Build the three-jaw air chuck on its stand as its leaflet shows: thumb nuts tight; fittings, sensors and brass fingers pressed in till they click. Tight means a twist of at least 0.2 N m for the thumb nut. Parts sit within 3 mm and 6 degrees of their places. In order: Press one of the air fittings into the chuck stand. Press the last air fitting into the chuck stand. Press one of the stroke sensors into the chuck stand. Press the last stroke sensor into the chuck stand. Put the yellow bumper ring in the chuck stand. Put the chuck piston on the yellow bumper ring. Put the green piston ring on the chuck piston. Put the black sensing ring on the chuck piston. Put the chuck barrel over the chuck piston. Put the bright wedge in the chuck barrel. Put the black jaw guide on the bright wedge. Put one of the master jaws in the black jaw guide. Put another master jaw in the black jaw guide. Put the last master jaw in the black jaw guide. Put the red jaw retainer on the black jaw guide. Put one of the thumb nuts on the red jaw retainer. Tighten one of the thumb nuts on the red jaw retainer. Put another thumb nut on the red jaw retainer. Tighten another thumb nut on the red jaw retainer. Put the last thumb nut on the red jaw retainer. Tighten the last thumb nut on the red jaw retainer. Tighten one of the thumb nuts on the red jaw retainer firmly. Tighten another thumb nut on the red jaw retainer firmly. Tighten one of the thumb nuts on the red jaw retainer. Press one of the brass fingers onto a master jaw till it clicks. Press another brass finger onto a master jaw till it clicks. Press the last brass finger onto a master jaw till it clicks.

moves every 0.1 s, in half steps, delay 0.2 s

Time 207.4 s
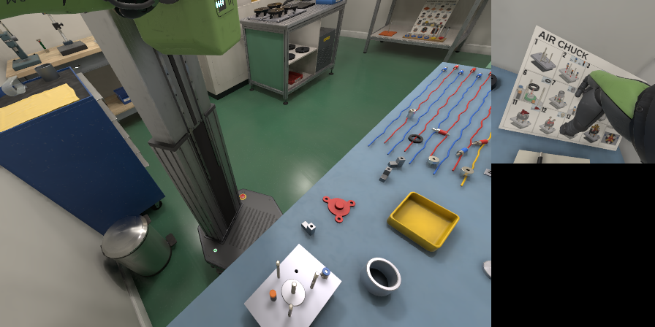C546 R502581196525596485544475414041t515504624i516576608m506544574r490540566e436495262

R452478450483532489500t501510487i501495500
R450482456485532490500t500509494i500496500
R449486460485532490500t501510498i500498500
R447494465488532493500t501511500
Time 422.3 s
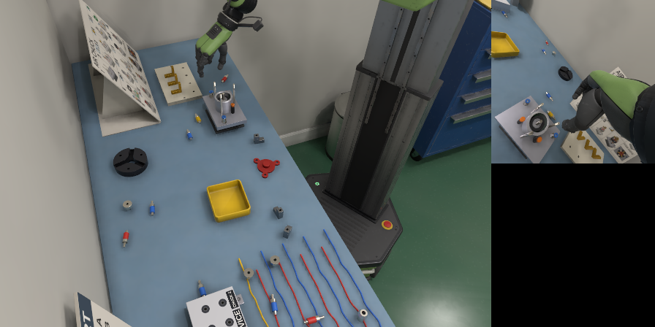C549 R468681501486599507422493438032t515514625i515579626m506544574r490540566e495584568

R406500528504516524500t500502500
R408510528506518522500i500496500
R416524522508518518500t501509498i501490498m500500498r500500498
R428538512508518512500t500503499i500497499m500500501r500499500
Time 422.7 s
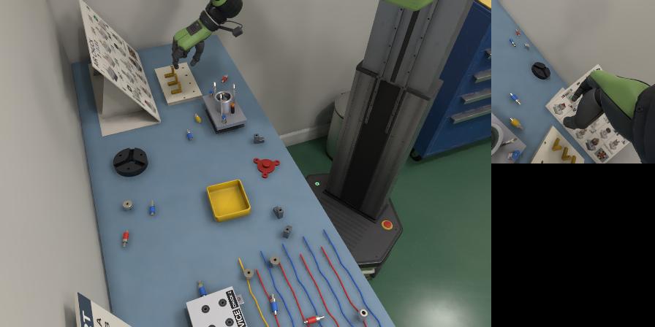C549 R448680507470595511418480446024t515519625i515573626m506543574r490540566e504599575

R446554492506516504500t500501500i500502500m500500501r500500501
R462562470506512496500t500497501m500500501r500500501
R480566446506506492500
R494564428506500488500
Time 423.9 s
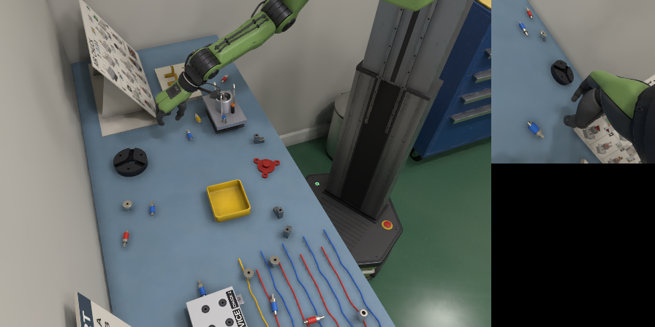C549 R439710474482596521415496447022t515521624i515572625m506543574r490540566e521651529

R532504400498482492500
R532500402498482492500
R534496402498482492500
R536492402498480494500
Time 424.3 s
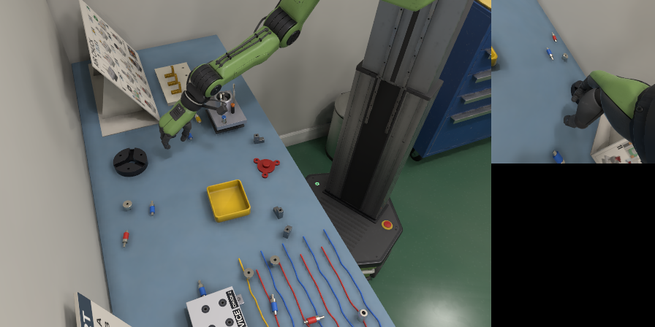C549 R446712450486597518424501435022t515521624i515572625m506543574r490540566e523653508

R538488402498480494500
R540486404498480496500
R542482406498478496500
R544478406498478496500
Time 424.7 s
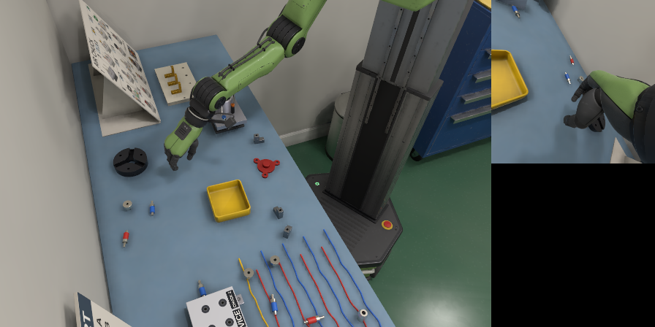C549 R453710432488598516432503426022t515521624i515572625m506543574r490540566e524651498

R544474406498478498500
R544472408498478498500
R546470410498478498500
R548466412498478500500
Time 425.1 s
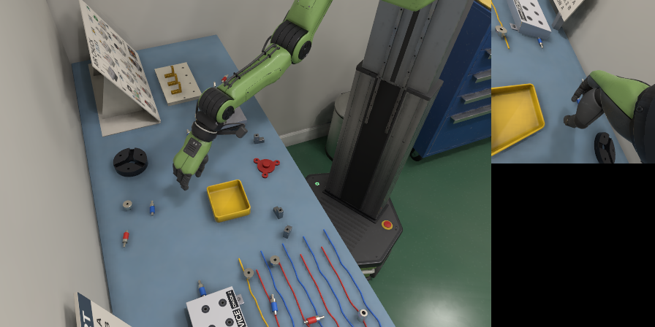C549 R462706413487598512445503416022t515521624i515572625m506543574r490540566e526647484

R550466414498478500500
R550464418498478500500
R548466426498478502500
R546470434496480502500
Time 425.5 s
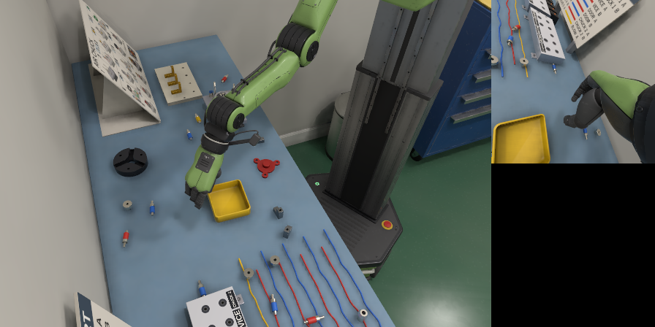C549 R473698392486599508462502408022t515521624i515572625m506543574r490540566e529640470

R540476444498484502500
R536480454498486502500
R526496470498490502500
R516512484
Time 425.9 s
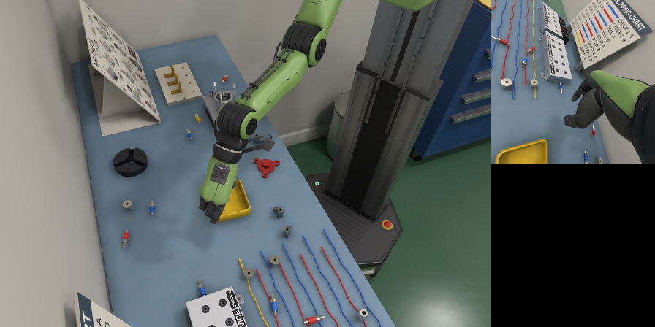C549 R480693381484599505473501404022t515521624i515572625m506543574r490540566e531636464

R506512492
R502504498500500500500
hold
hold
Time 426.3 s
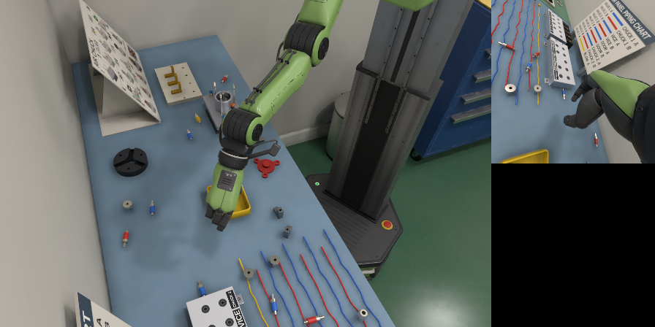C549 R483694378483598504476500403022t515521624i515572625m506543574r490540566e532634461

hold
R500510500e500510500
R500524500e500524500
R500540500e498536498
R500550500e498538498
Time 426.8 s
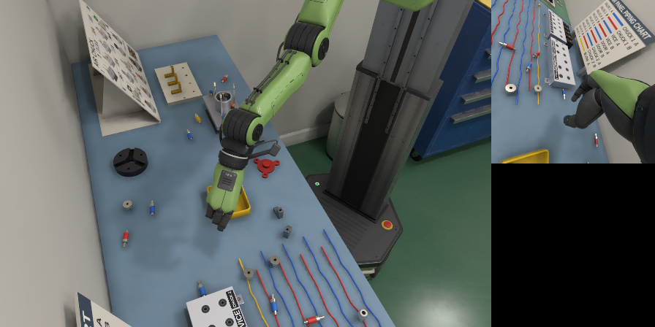C549 R483695378483598504477500403022t515521624i515572625m506543574r490540566e532635461

R500550500e498538498
R500540500e498538498
R500534500e500538500
R500534500e500538500
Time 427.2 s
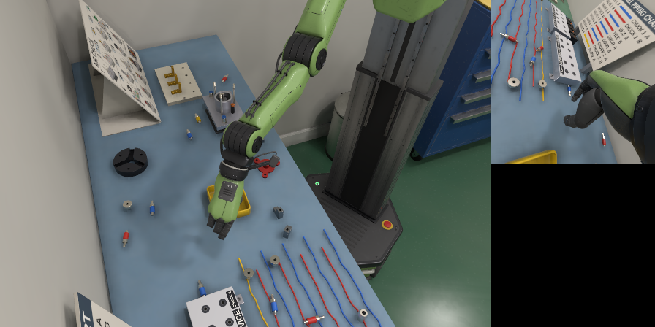C549 R483706378483598504477500403022t515521624i515572625m506543574r490540566e532644461

R500538500e500538500
R500536500e500540500
R500522500e502540502
R500508500e502522500
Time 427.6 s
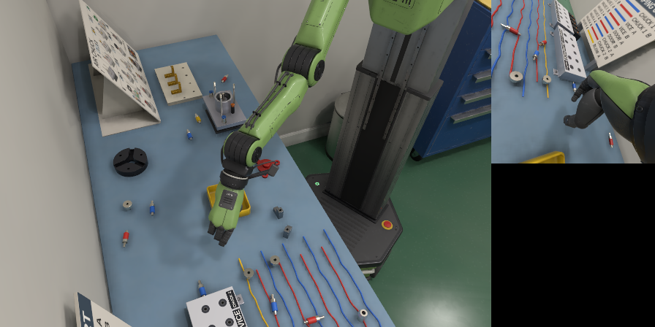C549 R483714378483598504477500403022t515521624i515572625m506543574r490540566e532652461

Re500504500
hold
hold
hold
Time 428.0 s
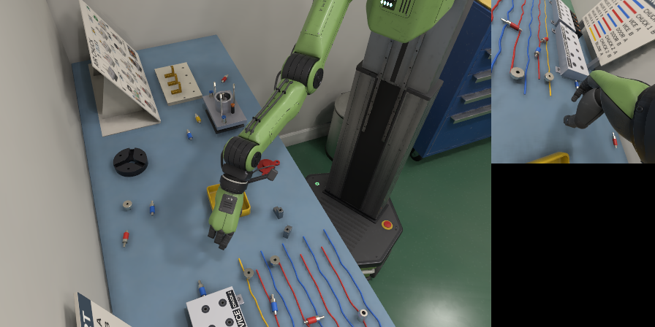C549 R483715378483598504477500403022t515521624i515572625m506543574r490540566e532655461

B500500502
B500500512
B500500527
R504500498 B500500542
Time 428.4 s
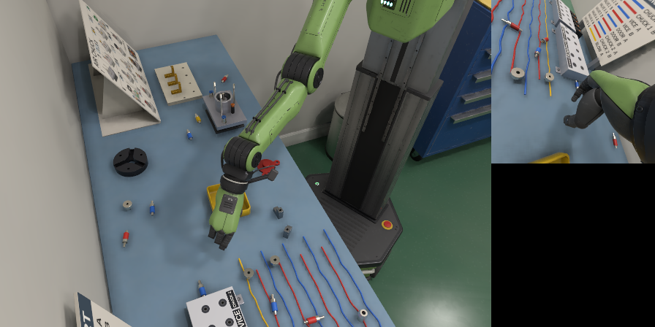C549 R484715377483598504477500403022t515521624i515572625m506543574r490540566e532655461

R504500496 B500500554
B500500564
R500500498500500500500 B500500571
B500500575
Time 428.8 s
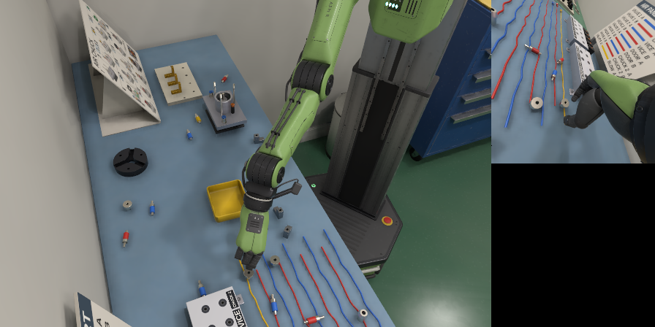C549 R502715362483599501490500400022t515521624i515572625m506543574r490540566e538655453

B500500574
B500500571
B500500564
B500500556
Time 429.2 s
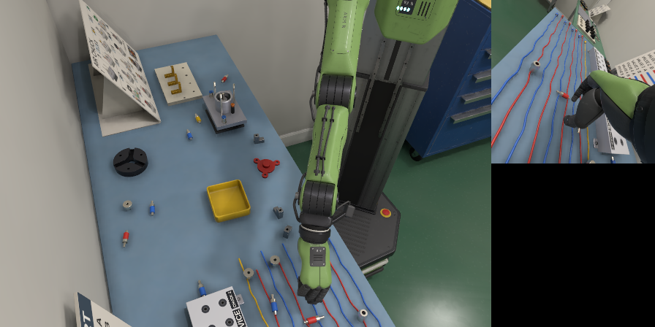C549 R539715340483599497514500401022t515521624i515572625m506543574r490540566e554655436

B500500544
B500500530
R498500502 B500500515
R496500502
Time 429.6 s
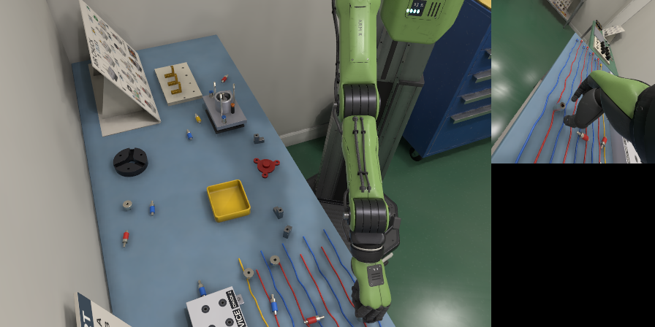C549 R562715333483599495528500404022t515521624i515572625m506543574r490540566e563655429

hold
hold
hold
hold
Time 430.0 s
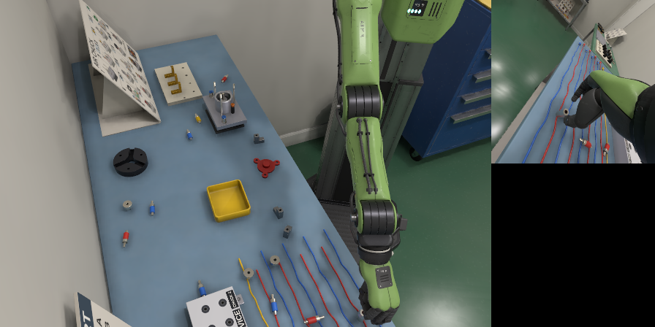C549 R563715333483598495528500404022t515521624i515572625m506543574r490540566e564655429

R500500500500500500500
hold
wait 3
R496514500
R494528500500502500500
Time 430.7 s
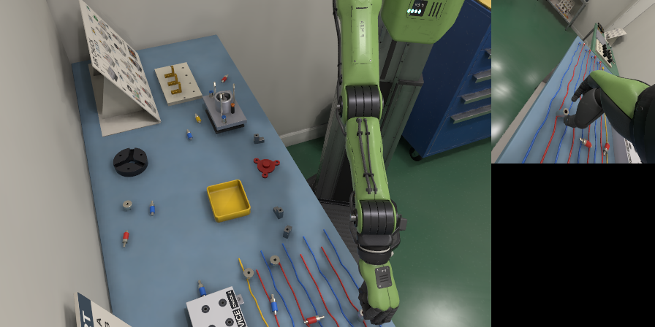C549 R563716333483598495528500404022t515521624i515572625m506543574r490540566e564655429

R494536500500504500500
R496536500
R498530500
R500520502
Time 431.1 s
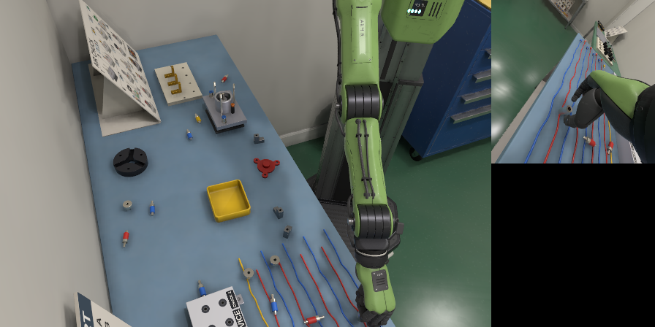C549 R561721333483598495526500404022t515521624i515572625m506543574r490540566e562652427

hold
hold
R500500500
hold
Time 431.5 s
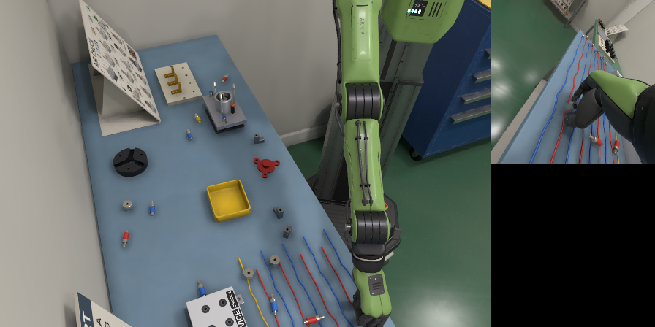C549 R561725333483598495526500404022t515521624i515572625m506543574r490540566e562651426

hold
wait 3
R502500498
hold
R502500498
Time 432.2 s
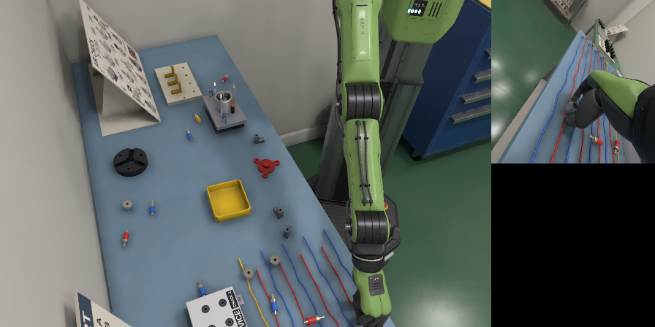C549 R561725333483598495526500404022t515521624i515572625m506543574r490540566e562651426

hold
hold
Rt500505500i500496500
Rt500506500
Rt500506500i500495500
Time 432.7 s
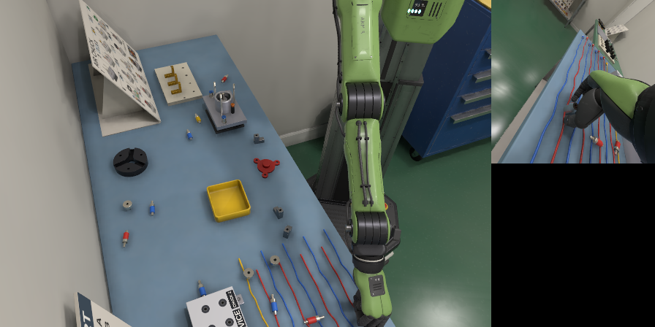C549 R561725333483598495526500404021t515522624i515572625m506543574r490540566e562650425

Rt500505500i500495500
Rt500504500i500495500
Rt500504500i500495500
Rt500504500i500495500
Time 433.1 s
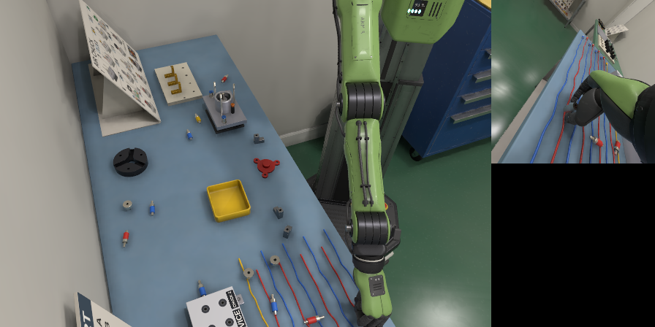C549 R561725333483598495526500404012t515529624i515567625m506543574r490540566e562650425

Rt500504500i500495500
Rt500504500i500495500
Rt500502499i500497499
Rt500507498i501493498m500500498r500500498
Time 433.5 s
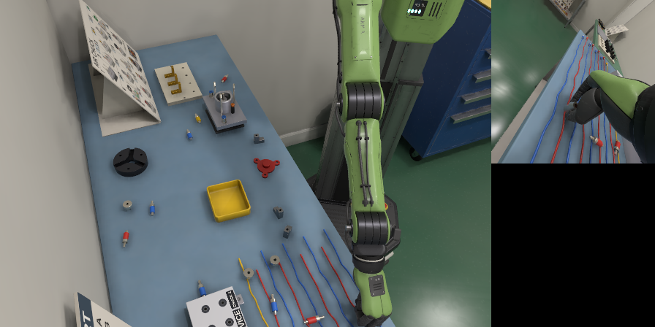C549 R561725333483598495526500404006t515532625i515562626m506543574r490540566e562650425

Rt501510496i502490496m500500497r500500497
Rm500500497
Rt501511497i502490497m500500497r500500497
Rm500500497r500500497
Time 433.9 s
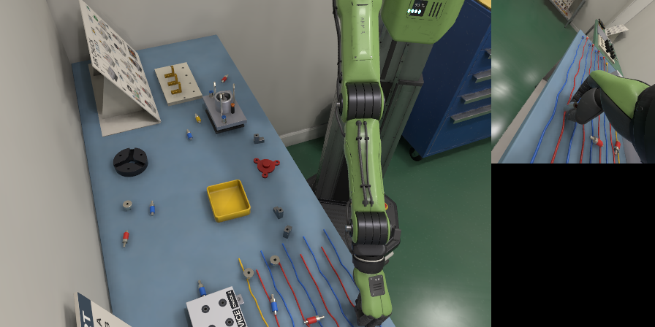C549 R561725333483598495526500404005t515533624i516561625m506544573r490540565e562650425

Rm500500497
Ri501490497m500500497r500500497
R500498500
R500488498m500500497r500501497
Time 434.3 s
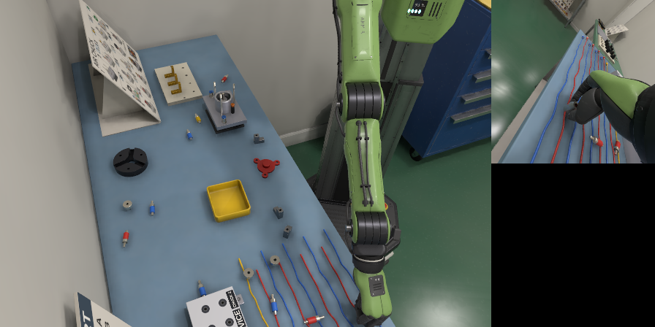C549 R561725333483598495526500404004t515533624i516561625m506544569r490540561e562650425

R496476500
R480468508502506498500
R458468520504514496500m500501497r500501498
R432476532504524494500
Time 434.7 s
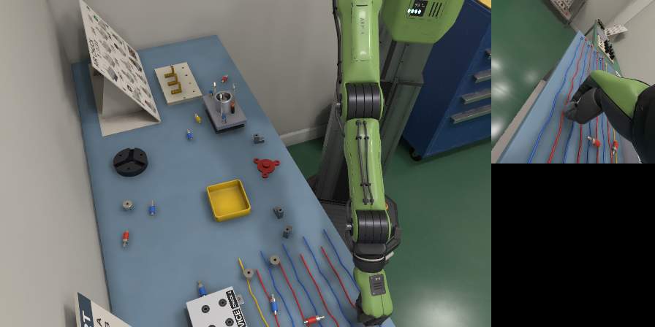C549 R561722333483598495526500403004t515533624i516561625m507544566r490541558e562653428

R414486542506532494500
R410492550506534494500
R410492554504534494500
R412492558504534496500
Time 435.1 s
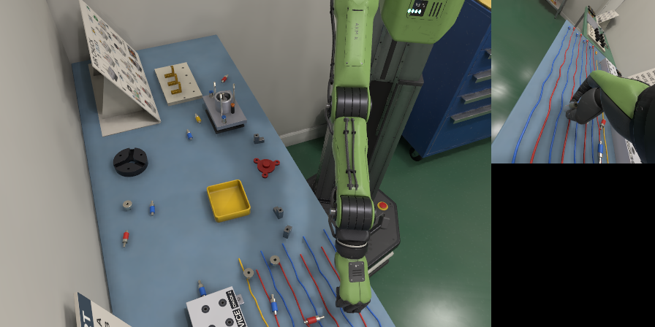C549 R546717340488599502507503400004t515533624i516561625m507545563r490542556e555662437

R414488560504534496500
R418486564504534496500
R422482570502534498500
R426476572502534498500
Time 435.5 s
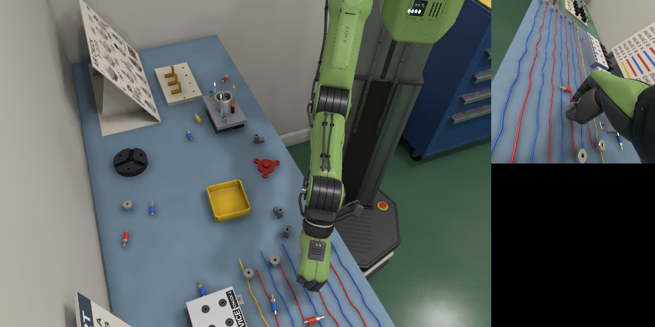C549 R530715351491599506486505401004t515533624i516561625m507545563r490542556e549667444

R430472576500534500500
R436468578500534500500
R444464582500534500500
R452458582498534502500
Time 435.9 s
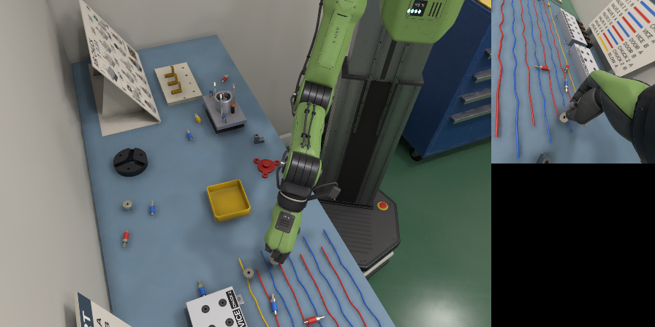C549 R513710368495600508458505409004t515533624i516561625m507545563r490542556e537673460

R458456584496532504500
R466452586496532504500
R474450588496530504500
R482446588494530504500t502509498r500501500
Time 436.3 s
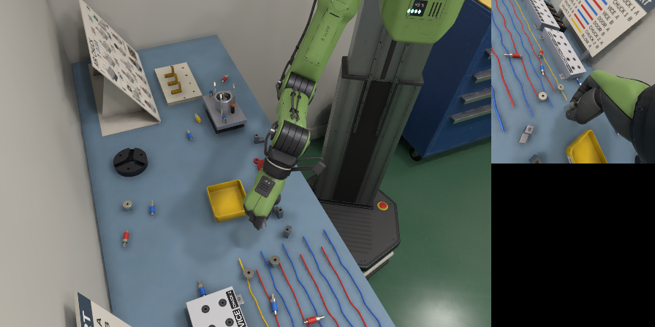C549 R504701386495600507438502422004t515533624i516561625m507545563r490542556e527674474

R490446588494528506500
R498444588494526506500
R506446586492524506500
R512450578492520506500
